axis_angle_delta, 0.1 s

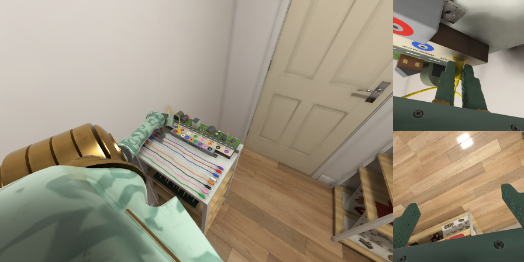R 293 -400 420, 0 0 -100, 0 100 0, 110. L 424 730 48, 59 47 -66, -62 79 1, 11. Base. Head 50 42. Camera 93 62 621, 48 57 -67, 77 -64 0

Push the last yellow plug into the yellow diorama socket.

right position: 0.1 0.2 0.1; rotation: -0.92 0.39 -0.03 0.1
left position: 0.0 0.0 0.0; rotation: -0.53 0.85 0.00 1.6; gripper: 2.6
base: 0.0 0.0 0.0
